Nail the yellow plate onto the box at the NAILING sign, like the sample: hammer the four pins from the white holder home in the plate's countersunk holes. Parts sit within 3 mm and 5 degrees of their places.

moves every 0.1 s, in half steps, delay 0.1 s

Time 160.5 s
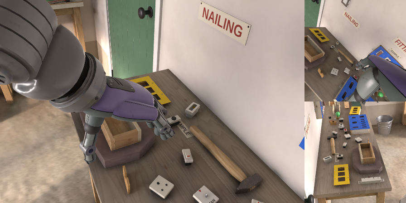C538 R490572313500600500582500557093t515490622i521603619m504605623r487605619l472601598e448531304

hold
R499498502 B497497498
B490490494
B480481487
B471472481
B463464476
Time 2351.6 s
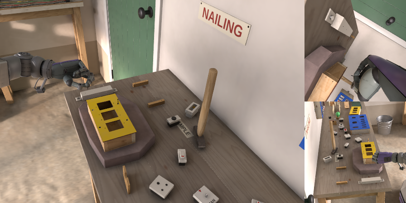C538 R451621418575519436565502576000t517543602i520551602m505541612r493529564l482529566e389600405

hold
Ri501495496
Rt502501499i500499500m501497493r499501510l500503505
Ri500498499m501494475r499502513l500503504
Rt502502499i500496498m501493474r499501508l501502501
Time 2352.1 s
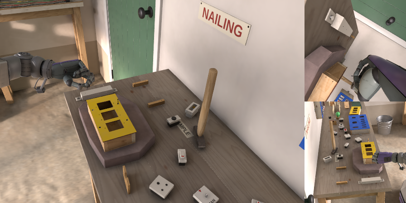C538 R451621418575519436565502576000t517542603i520552602m506541609r492529568l482530569e389600405

Rt501504498i501494496r499500499l502500497
Ri501495497m500497490r500499496l503500496
Rt501506497i501495497m500498496r500499496l502500496
Rt502507496i501495496m500498496r500499496l502500496
Rm500498496r500499496l501499496
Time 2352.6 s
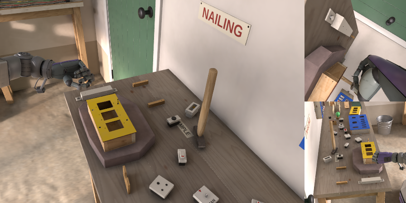C538 R451621418575519436565502576000t516541603i520551602m506534585r492529570l482530565e389600405

Rt502506497i502494496m500498496r500499496l501500496
Rt502502499i501497498m500499496r499500497
Rt501502499m500499496
Rr499501499l501501498
R499498497501500503500m500500497
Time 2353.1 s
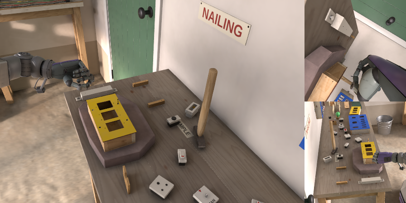C538 R451621418575519436565502576000t517542603i521550601m506532578r492529565l482530561e389600405

R501496498506500509500i499499499r500501501l502501500
R504494501513498516500m500501498
R508492503519496522500t502504498m500501498l502500500
R509492501523496527500t502505498i501497498m500500498r499500498l501500499
R509490501526496529500t502506497i501496497m500500497l501500498
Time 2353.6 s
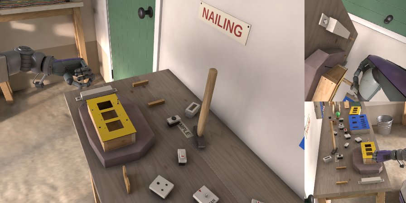C538 R452621419573533440563502577000t517541603i520551602m507532575r492530566l482531560e391595404

R509490501528496530500t502507497i501495497m500500497l501500498
R509490501525494531500t502507496i501495496m500500497r500500498l501500498
R511490502525494531500i500495497m500500497r500499498l501500498
R515494503522492531500t501501499i500500499m500500497l501500498
R518496505522492531500t501500499m500500501r499500501l501500501
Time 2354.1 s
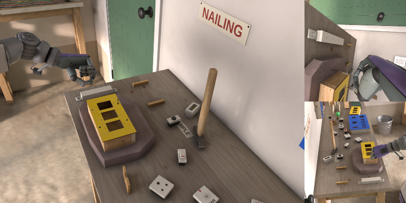C538 R454620420562563453560501580000t517542603i521551601m507532571r492529563l482531557e397582397

R523498505521488533500i499501499m500501505r499501504l501500504
R524500507520488532500m500501506r499501505l502501505
R527502506520486532500m500501505r500501504l502501504
R526502508520486532500i500499500m500501503r500500503l501501503
R527500506520486532500m500500502
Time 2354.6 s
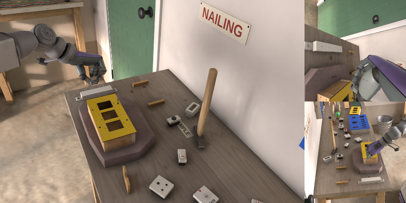C538 R459621423545584471551502586000t517540603i521552601m507533576r492530568l482531562e410574391

R527502506518486531500
R531502504517484533500m500500501l501500501
R535504501517482533500
R540506493515480532500
R547510488513476528500
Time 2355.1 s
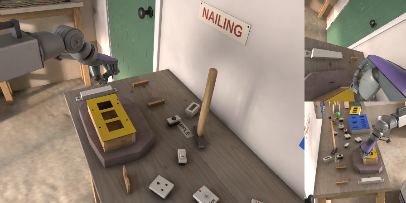C538 R466623425523597489538502592000t517540603i520552601m507533578r492530570l482531563e429571385

R553512482510472525500
R557514475508470524500t501502500
R560514467505470522500i500499500
R556514458502472518500
R553514449497478515500i500498500
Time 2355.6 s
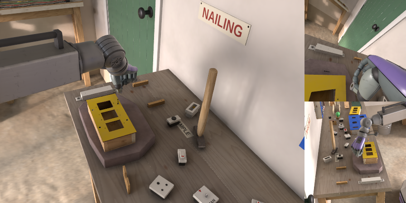C538 R479627420504600498514501599000t517541604i520552602m507533578r492530570l482531563e455573377

R547514440495486511500
R540512435492492509500
R535512432489494505500
R534512434489494505500i500499499
R528516442491494503500
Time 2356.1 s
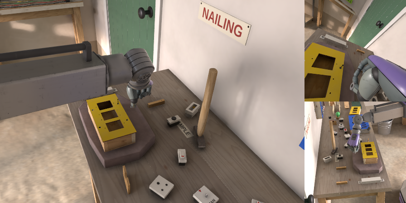C538 R489630405496600493503507600000t517540604i520552602m507533578r492530570l482531563e472576368

R520526458493496503500
R509534475t500502499
R500538488
R499534494
R497528498
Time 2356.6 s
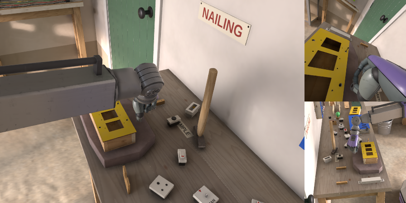C538 R493638397495599489501511599000t517540604i520552602m507533578r492530570l482531563e477581362

R499520497
R498512499
R499508497
hold
hold
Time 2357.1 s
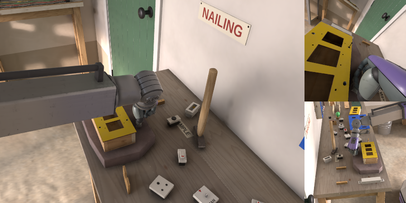C538 R493643397495599489501511599000t517541604i520552602m507533578r492530570l482531563e477586362

hold
Rt501501499i500500499m500500501r499500500l501500501
Rt501499499i500503500m500501503r499501503l501501502
Rt501496501i499507502m500502507l500501506
Rt501494502i499508503m500502507r500501503l500501506
Rt500496501r500501503l500501506
Ri499503501m500501503r500501503l500501502
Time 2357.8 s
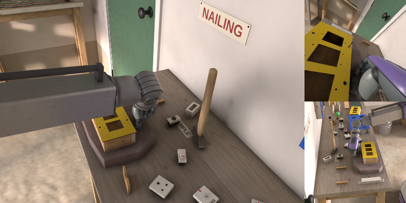C538 R493643397495599489501511599000t518536605i519559604m507535585r492531574l482531568e477586362

Rl501501502
Rr500500502
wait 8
R499494497500498500500
R501490496500496500500
R502486494500488500500
R501482491500478500500
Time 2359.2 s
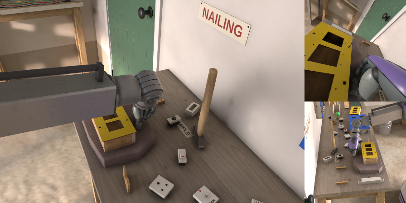C538 R493642397495599489500511599000t518535604i518561604m507536587r492531578l482532570e478585362

R501482491500476500500
R502486494500480500500
R501490496500488500500
hold
hold
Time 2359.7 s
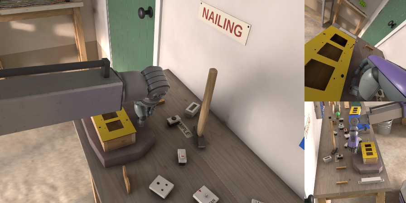C538 R493639396497599488484511598000t518535604i518561604m507536587r492531578l482532570e481583362

hold
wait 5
R499486497
R501468498
R501444498
R500426500500502500500
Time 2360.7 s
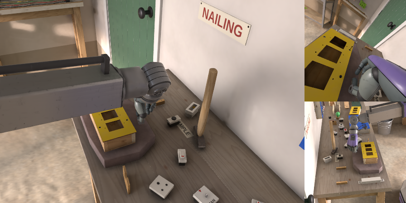C538 R494635396497599488484512598000t518535604i518561604m507536587r492531578l482532570e481581362

R494422498500512500500
R488432497501522498500
R479452496502532497500
R474468495504538498500
R473480494504540498500
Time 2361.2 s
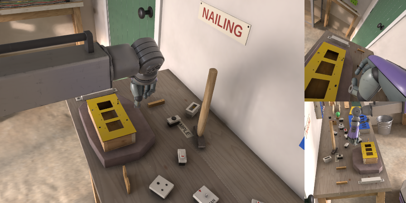C538 R491620396497599489501511599000t518535604i518561604m507536587r492531578l482532570e476567361

R474484492502540497500
R473484494502540497500
R473484494502540497500
R473482494502540497500
R473482494503542495500
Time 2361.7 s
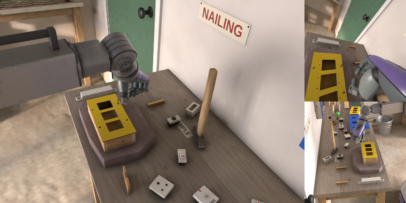C538 R484616395495600493535508593000t518535604i518561604m507536587r492531578l482532570e461564357

R473484494503542495500
R473484494502540497500
R473484494502540497500
R472484496502540497500
R473484494502540497500
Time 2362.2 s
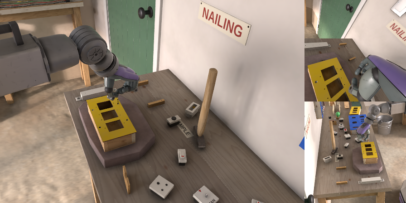C538 R478612394497600496565505575000t518535604i518561604m507536587r492531578l482532570e446561357

R473482494502540497500
R473482494502540497500
R474484495502540497500
R479488496502534497500
R483490496502526497500
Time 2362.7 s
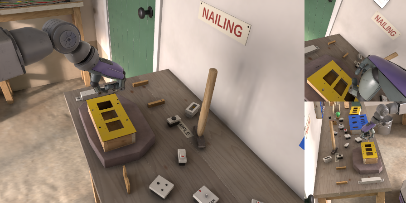C538 R472609393499600499587501549000t518535604i518561604m507536587r492531578l482532570e432559359

R489494498501514498500
R495496497
hold
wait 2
Rt500499501i500503501m499501501
Rt500487512i498519507m499509510r499502505l500501502
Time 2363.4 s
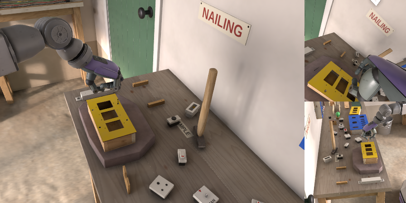C538 R470608393500600500591500541000t518535604i518561604m507536587r492531578l482532570e428558361

Rt500460518i497540508m497539527r496522527l498507515
Rt498440506i498559496m496574523r494559536l491536532
Rt496444492i504550489m499582506r494590517l487574519
Rt495464483i505526490m501558491r499576498l487579495
Rt499484487i505512492r502541489l495554480
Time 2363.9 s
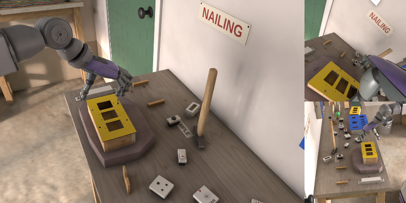C538 R470608393500600500591500541093t515473615i518623604m503615612r485602614l471583603e428558361

Ri502505496m500510494r503514492l499525479
Rr501508494
Rt501503502i500497504m500498503r500500501l503498503
Rt500507504i500492507m500493507r500494506l503493509
Rt500508508i500489510m500490510r500489509l503492509
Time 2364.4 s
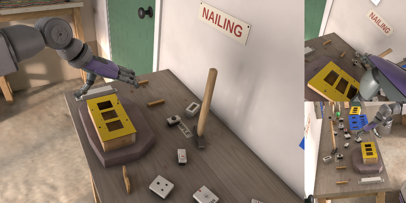C538 R470608393500600500591500541093t515465606i521628601m504630605r487629603l469620582e428558361

Rt500510508i500489509m500489509r500490508l501497504
Rt500508507i500499500m500499500r500497503
Rt501512507i500495502m500496501r500497503l500498502
Rt500499500i500497502m500497502r500499501
Rt500500499i500497502r500498501
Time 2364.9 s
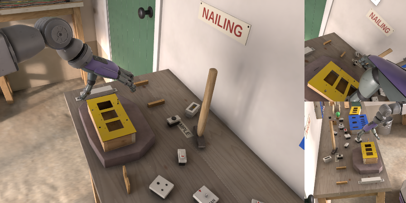C538 R470608393500600500591500541093t515479617i521617609m504620613r488618612l471614589e428558361

Rt500499498i500499502
Rt500508503i500497501m500498500
Rt500498499i500501500m500500501
Rt500501500i500499500
Rt500497498i500501500m500501500
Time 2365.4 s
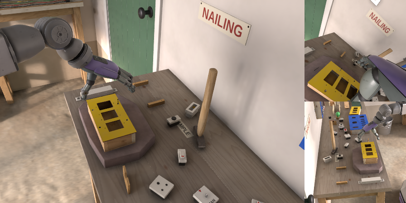C538 R470608393500600500591500541093t515480617i521615612m504616616r488617612l471613590e428558361

hold
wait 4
R501508498
R499522497
R499542497
R499554497
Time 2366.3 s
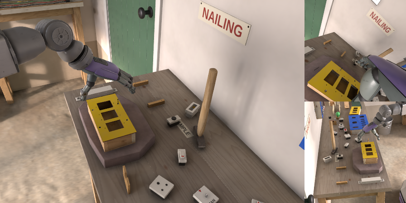C538 R470610393500600500591500541093t515478616i521615612m504617616r488617612l471613590e428560361

R499564497
R499564497
R499556497
R499548497
R499540497
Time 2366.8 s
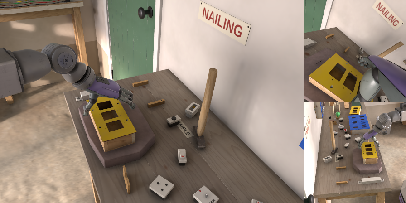C538 R470625393500600500591500541093t515478616i521615612m504617616r488617612l471613590e428572361

R499532497
R499528497
R498522499
R500512500
hold
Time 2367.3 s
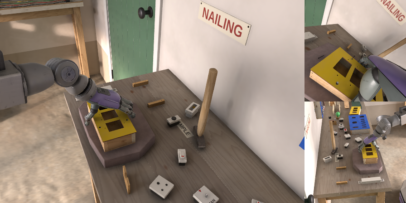C538 R470633393500600500591500541093t515478616i521615612m504617616r488617612l471613590e428579361

R499498497
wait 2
Rt500503501i500497502m500497502r500498502l501497503
Rt500505502i500495503m500495503r500496503l501495504
Ri500495503m500495503r500495503
Rt500503502i500496503m500495503r500494503l500495503
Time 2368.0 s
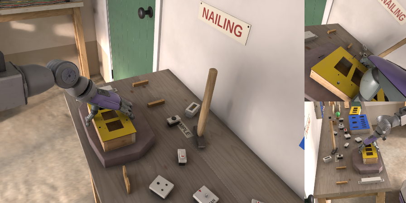C538 R470634393500600500591500541093t515481617i521612614m504614618r488614614l472609593e428580361

Ri500501500m500496503r500495503l500495503
Rt500501501m500496503l500495504
Rt500502501m500496503l500496503
Rt500503502m500495502r500501499l500496503
Rt500504502m500494501
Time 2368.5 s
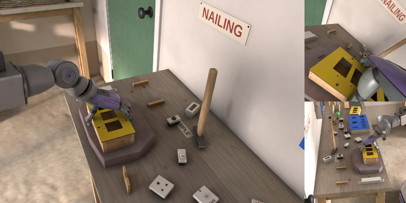C538 R470634393500600500591500541093t515485619i521612614m504607622r488609617l472602598e428580361

Rm500494501r500502499l500499500
Rt501500500m500495500l500502499
Rt500499499m500495500
Rt500502500i500497501m500501500r500499500l500502499
Rt500515503i500492503m500498500r500497501l500499500
Rt501528504i500486505m500494501r500496502l500498501
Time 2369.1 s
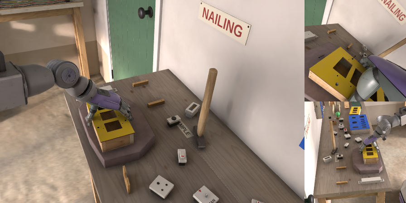C538 R470634393500600500591500541093t515486620i521612615m504600623r488611616l472603597e428580361

Rt501535502i500484504m500490501r500497501
Ri500485504m500488501r500497501l500501500
Ri500485504r500496501
Rm500488501r500498501l500499500
Rr500499500l500498501
hold
R501500498t500530501r500498501l500501500
hold
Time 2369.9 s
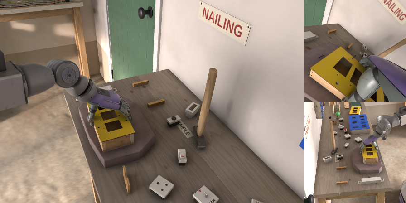C538 R469634393499600500591501541093t516494622i521607616m504601623r488608617l472603598e428579361

hold
Rt499530501r500497501l500498501
hold
hold
Rm501487501l500501500
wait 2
R507500490m500487501l500498501
R510500481
R517500470
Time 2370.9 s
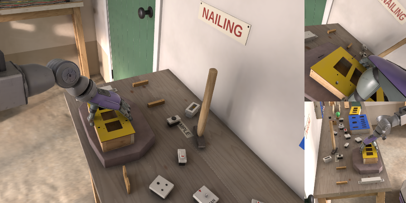C538 R470634392499600500591501541093t516494622i521607616m504601623r488608617l472602598e428579361

R519500464501498498500t497530500i499484504l500501500
R519500464501496498500
R516500468
R509500479t495529500i500484504r501498501l500498501
R504500491
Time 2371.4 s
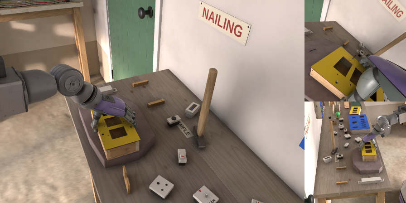C538 R474634385499600500591501542093t517494622i520608616m504601623r488608617l472603598e432579354

hold
Rt494528500m501486501r500496501l500501500
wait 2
Rt496514501i500492503m500493501r500499501
Rt501500500i499500500m499500500r500501500
Rt500499500i500501500m500501500
Ri500500499r500500499l500501499
Rt499500500m501500500r500501499l500502499
Rt499500500i500500499m500501500r500502499
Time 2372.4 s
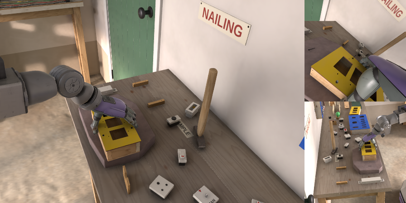C538 R474634385499600500590501543093t518491622i520610615m504603623r488609617l472603597e432579354

Rt499496499i500505497m500505499r500505497l500504497
Rt503489495i500511493m500509496r500507495l501505496
Rt499486492i501511492m500512493r500506496l500508493
Rt499490494i501506495r500507495
Rt496497498i500501499r500504498l499503497
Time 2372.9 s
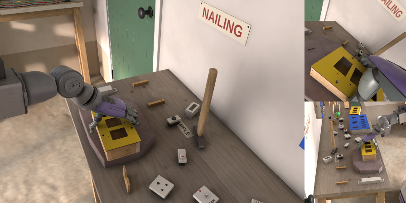C538 R474634385500600500590500543093t518479616i521621607m504614618r488617612l472611591e432580354

Ri500499502m500501499r500502499
Rt501501500i500498502r500499501
Ri500497502r500498502
Ri500497502r500497502l500499501
Ri500497502
Ri500497502
Ri500498502
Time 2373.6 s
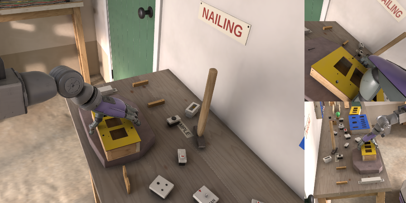C538 R474634385500600500590500543093t515479616i521617610m504617616r488617612l471612591e432580354

Rl500501500
hold
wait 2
R499486497
R499472497
R499452497500502500500
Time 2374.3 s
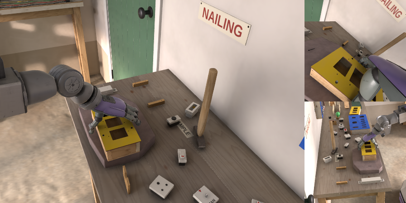C538 R474632385500600500590500543093t515479616i521615612m504617616r488617612l471612590e432579353

R498440499500504500500
R496432509500510500500
R491432521500518500500
R487444534500528500500
R481456543500536500500
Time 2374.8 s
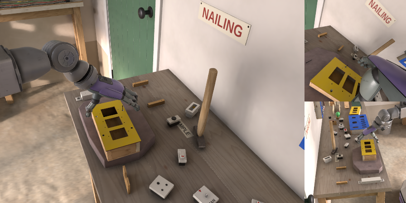C538 R473618388500600500594500534093t515479616i521615612m504617616r488617612l471612590e430568356

R481462547500540500500
R481464547501538498500
R485470541501532498500
R489478528500524500500
R494488513500512500500
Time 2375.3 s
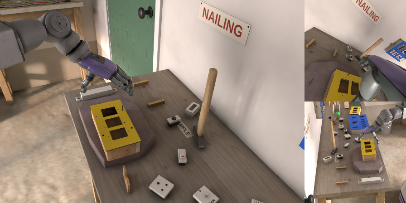C538 R469609399501600500600499504093t515479616i521615612m504617616r488617612l471612590e425560373

R498494503
R499498497500500500500
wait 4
Ri500499500m500499501
Rt500502502i498497502m500485504r500493503l500499501
Rt501506504i496493505m500456501r499466507l500484510
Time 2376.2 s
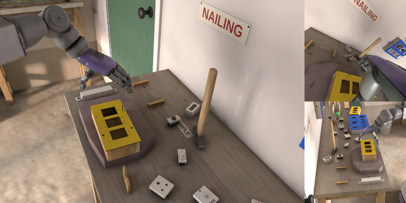C538 R468608400501600500600499500093t515479616i521615612m504616616r488617612l471612590e424559376

Rt498510506i495490506m501431482r501436494l504450511
Rt500509504i496491504m502440473r503427470l508429491
Rm502464472r504450465l510439472
Rt501503501i499498501m501487484l507468470
Rm501495492l503491486
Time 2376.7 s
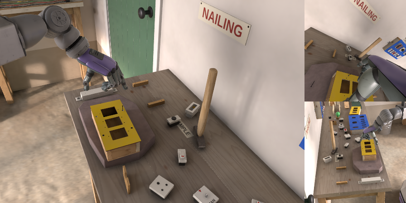C538 R468608400501600500600499501069t514489622i515604618m505542596r490538593l478543590e424559376

Rm500497496r501497492l502498494
Rt500505500i500497501l501499496
Rt500508500i500494502r500498495
Rt500511500i500491503
Rt500510499i500490502
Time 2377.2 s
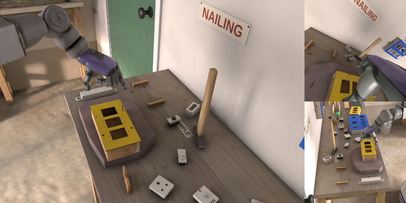C538 R468608400501600500600499501059t515494622i515601619m506536587r492532579l482533571e424559376

Rt500510494i500491499
Rt500511488i500490492
Rt500510487i500490487
Rt501510490i501490486
Rt501509493i501490491
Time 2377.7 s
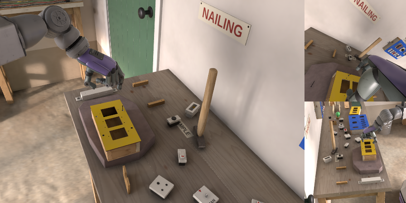C538 R468608400501600500600499501034t515512612i515585615m506536587r491531579l482533570e424559376

Rt502510495i502490495
Rt501510497i501490499
Rt501511498i501491499
Rt500510499i501490499
Ri501495500
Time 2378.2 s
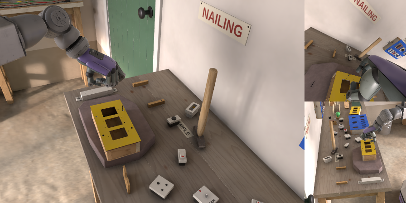C538 R468608400501600500600499501011t517526604i517569605m506536587r491531579l482533570e424559376

Rt500505500i500495499
Rt500500501i500499500
Rt501498499i501494497m500500498r500500497l501500499
Rt500496500i500499500m500501500r500500499l500500501
Rt500501500i500498500l500500501
